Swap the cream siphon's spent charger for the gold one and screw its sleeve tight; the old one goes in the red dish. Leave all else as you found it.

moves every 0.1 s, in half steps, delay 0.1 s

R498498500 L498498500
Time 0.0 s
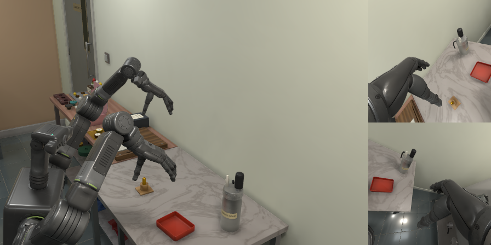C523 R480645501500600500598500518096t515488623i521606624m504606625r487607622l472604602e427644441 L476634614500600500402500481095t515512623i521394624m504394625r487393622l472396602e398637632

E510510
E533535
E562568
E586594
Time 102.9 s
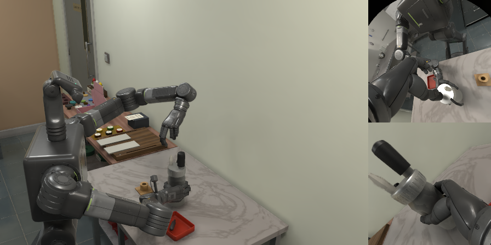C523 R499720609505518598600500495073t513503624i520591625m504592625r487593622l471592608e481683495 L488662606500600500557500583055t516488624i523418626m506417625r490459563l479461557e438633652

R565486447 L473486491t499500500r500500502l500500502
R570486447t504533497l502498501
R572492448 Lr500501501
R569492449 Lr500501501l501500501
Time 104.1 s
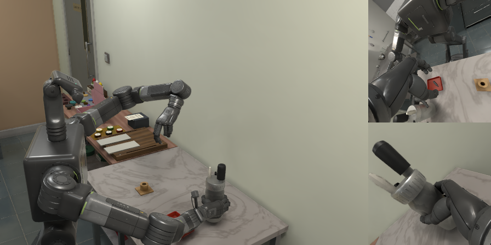C523 R543719578505517598600500495073t514503624i520591625m503592625r487593622l472591608e485676471 L483660605500600500556500583055t515489624i523418626m506417625r490460566l479461560e434632655

R564494451e499504493
R555494456e502500501
R542492466e506494507
R527492477
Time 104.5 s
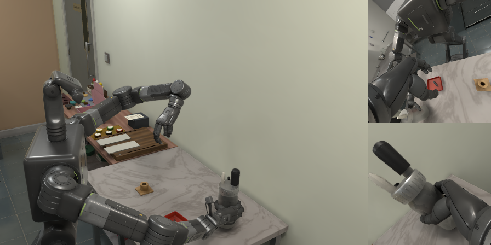C523 R554719570505517598600500495073t514503624i520591625m503592625r487593622l472591608e485677470 L483660605500600500556500583055t515489624i523418626m506417625r490460566l479461560e434632655

R512492488
R502494494
Rt505533497l500497501
hold
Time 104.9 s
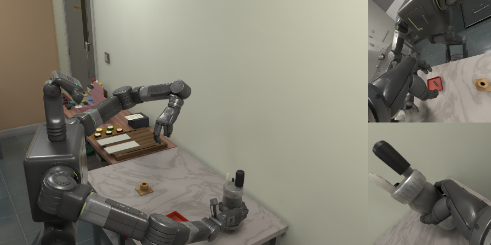C523 R557719568505517598600500495073t514503624i520591625m503592625r487593622l472591608e486676470 L483660605500600500556500583055t515489624i523418626m506417625r490460566l479461560e434632655

hold
R497500497
R497508497
R496510498
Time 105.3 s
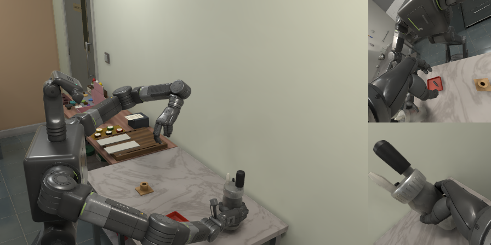C523 R557720568505517598600500495073t515503624i520591625m503592625r487593622l472591608e486676470 L483660605500600500556500583055t515489624i523418626m506417625r490460566l479461560e434632655

R496504498
R496498498
hold
R499494497
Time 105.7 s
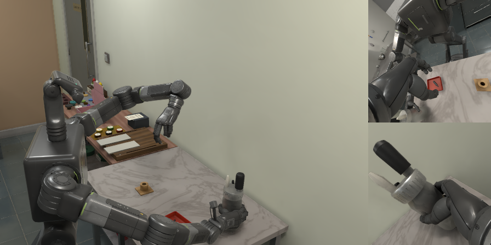C523 R557722568505517598600500495073t515503624i520591625m503592625r487593622l472591608e485678471 L483660605500600500556500583055t515489624i523418626m506417625r490460566l479461560e434632655

hold
hold
hold
R497496497500498500500t502517500i500493501m500495500r500498500l500498501
R497496497500496500500t499500500i500499500m500499500r500500501l499500500
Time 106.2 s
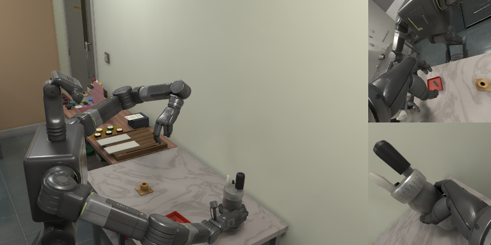C523 R557722568505517598600500495073t515503624i520591625m503592625r487593622l472591608e485678472 L483660605500600500556500583055t515489624i523418626m506417625r490460566l479461560e434632655

Rt500499500i500501500m500501500r500501500l500501500
R497496497500500500500t501499500i500501500m500502500r500502500l500501499
Rt502500500i500503500m500503500r500503500l501503499
R495500496500502500500t502499500i500503500m500503500r500503500l501504499
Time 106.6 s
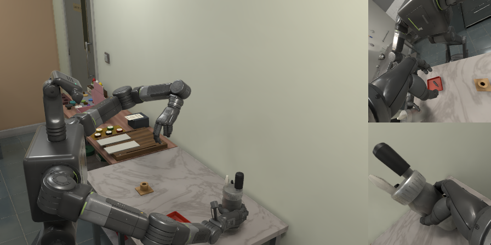C523 R557721568504517598600500497078t513500624i520592625m503593625r487594622l471592608e486677472 L483660605500600500556500583055t515489624i523418626m506417625r490460566l479461560e434632655

R495500496t502492500i500508500m500508500r500508500l501506497
R498500495t502488499i501508500m501511500r501509500l500511494
R498500495t501491499i501505500m501507500l500510495
R497498492t500497500i501503500r500502499l500507497
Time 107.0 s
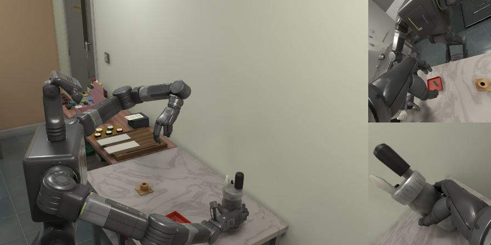C523 R557721568504517598600500496093t515492624i520601625m503601625r487602622l473595607e485677472 L483660605500600500556500583055t515489624i523418626m506417625r490460566l479461560e434632655

R495494485l499504498
R496490474500502500500
R496486462
R495484450t500501500
